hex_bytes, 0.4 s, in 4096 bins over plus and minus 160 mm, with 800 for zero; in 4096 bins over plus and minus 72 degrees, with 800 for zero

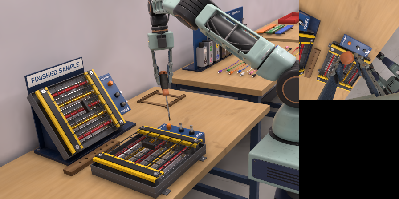R 20 448 1395, 1 99 -11, 100 0 10, 33. Base. Camera 714, -3 36 93, 100 8 0

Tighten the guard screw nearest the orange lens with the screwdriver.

7C073D7D07F287963DFF5800800800
